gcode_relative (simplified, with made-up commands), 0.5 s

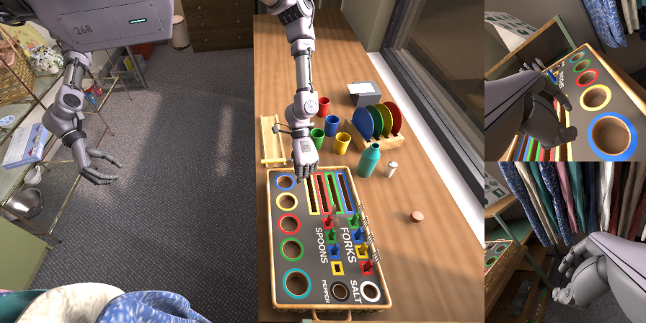R 177 -156 273, 9 72 -69, 96 -25 -14, 26, tips 15 26 125, 22 67 125, 5 67 125, -13 68 122, -33 68 109. L 213 429 120, 20 -5 -98, -98 -1 -20, 14, tips 14 -26 124, 22 -67 126, 5 -44 74, -11 -40 66, -27 -38 60. Base. Camera 714 217 851, -64 3 -77, 15 98 -9

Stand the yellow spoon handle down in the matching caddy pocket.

T1 G91 G1 X0.0 Y0.0 Z0.0 A0.0 B0.0 C0.0 S25.8
T2 G91 G1 X-94.9 Y-10.5 Z-6.6 A-19.0 B9.2 C-0.6 S13.2
